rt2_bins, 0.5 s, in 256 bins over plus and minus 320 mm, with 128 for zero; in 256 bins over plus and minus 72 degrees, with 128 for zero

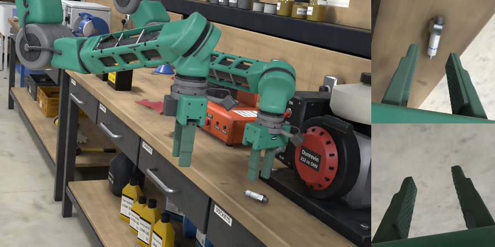R 253 -368 150, 0 0 -100, 26 -97 0, 47. L 444 -152 54, -3 3 -100, -76 -64 0, 36. Base. Camera 256 -1364 486, 0 97 -25, 99 3 12

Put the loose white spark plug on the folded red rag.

0 128 128 128 128 128 128 139 128 128 128 126 126 134 166 128 128 128
